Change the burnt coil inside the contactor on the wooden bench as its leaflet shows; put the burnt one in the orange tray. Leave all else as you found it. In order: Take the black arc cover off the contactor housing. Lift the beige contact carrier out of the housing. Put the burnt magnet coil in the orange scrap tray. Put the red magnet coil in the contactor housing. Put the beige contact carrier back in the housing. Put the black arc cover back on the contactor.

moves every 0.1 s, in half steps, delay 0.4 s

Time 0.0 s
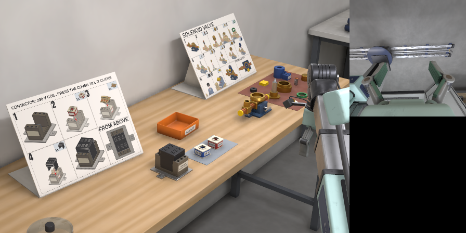C526 R605709622500600500560500580096e604661599

hold
B500498503
B500491511
B500482522
B500472532
B499464542
B497456551
B495450559
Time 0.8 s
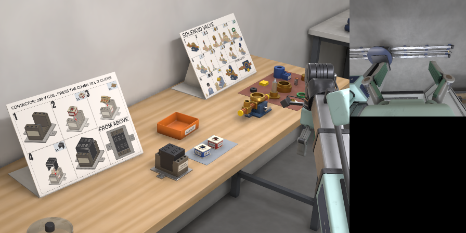C526 R603709624500600500558500582096e603661600

B493444566
B489439571
B485436574
B481435576
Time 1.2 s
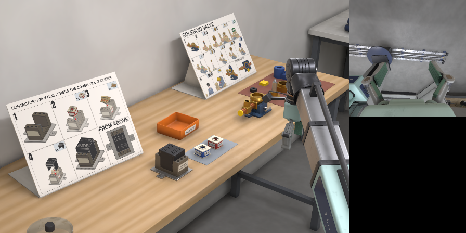C526 R590709635500600500546500589096e595661610

B477437577
B474439576
B471443573
B470449569
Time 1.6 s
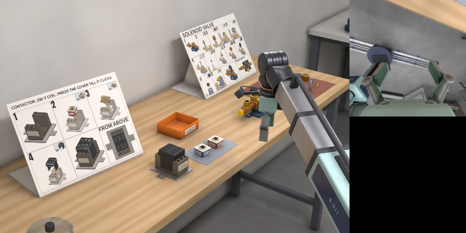C526 R572709646500600500526500597096e581661623

B471455563
B472462556
B475469548
B479476539
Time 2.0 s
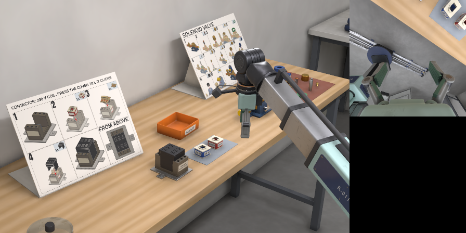C526 R557709651500600500503500600096e570661631

B484483529
B490489518
B495496508
hold
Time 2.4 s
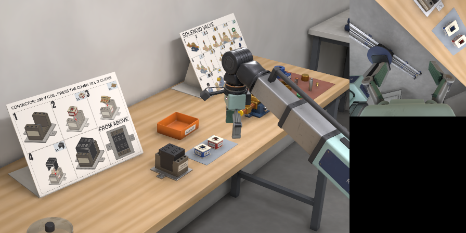C526 R548709649500600500487500599096e564661632

hold
hold
hold
hold
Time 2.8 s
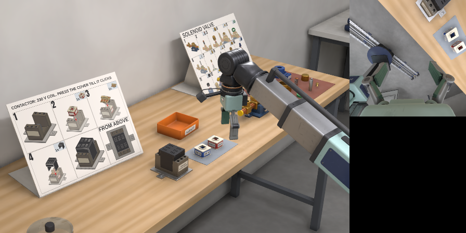C526 R546709647500600500482500598096e563661631

hold
R489502504500506500500
R476504510500514500500
R448506521500528500500
R425510530500542500500
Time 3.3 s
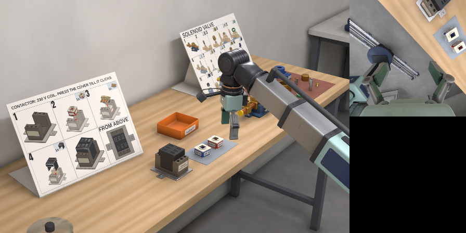C526 R546709647500600500482500598096e563661631

R403514541500558500500
R390520546500570500500
R390524546500578500500
R394528544500580500500
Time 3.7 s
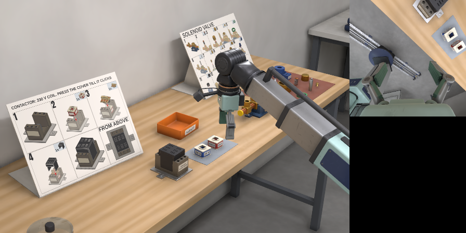C526 R544709648500600500486500599096e559661632

R401532540501572502500
R405538540501560502500
R415552536501540502500
R426562532
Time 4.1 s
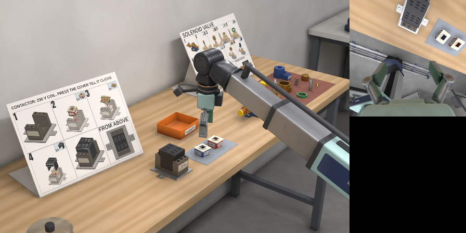C526 R526712656500600500525500597096e544663640

R448560521
R469548511
R488528503
hold
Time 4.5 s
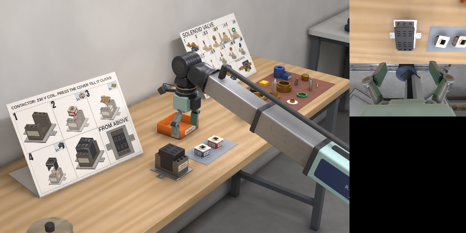C526 R510718662500600500557500582096e529668647

hold
hold
hold
R496508505
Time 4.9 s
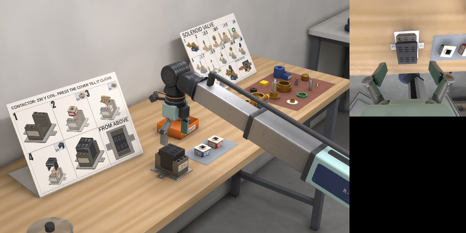C526 R504727665500600500560500580096e522675649

R491518508500498500500
R491536508
R491552505
R495558503
R498556501
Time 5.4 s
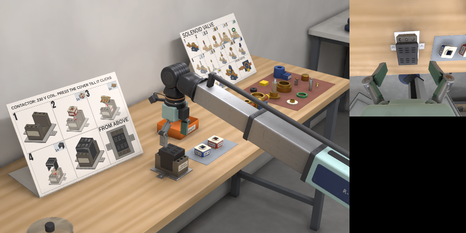C526 R503727665500600500560500580096e522676649

R500544500
R500530500
hold
R500508500
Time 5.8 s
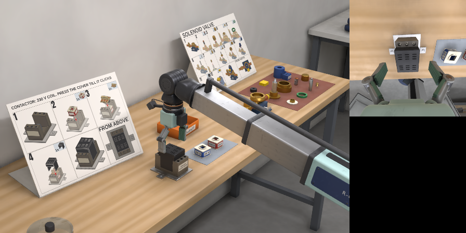C526 R502735666500600500559500580096e521682650

hold
R500502500500500500460
R500500500500500500460
R500500500500500500460
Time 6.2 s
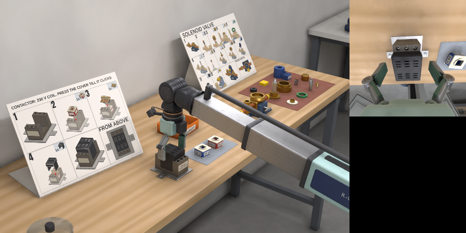C526 R502741666500600500559500580096e521687650

R500500500500500500463
hold
hold
hold
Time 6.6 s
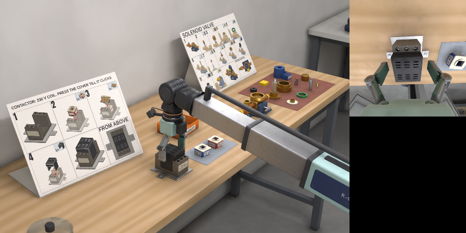C526 R502741666500600500559500580082e521688650

hold
R500494500
R500486500
R500476500
R500464500
R500448500
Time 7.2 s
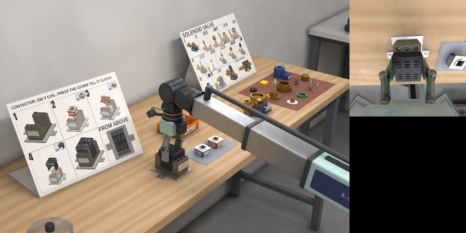C526 R502741666500600500559500580057e521687650

R500440500499500498500
R500424500
R497414495
R481424476
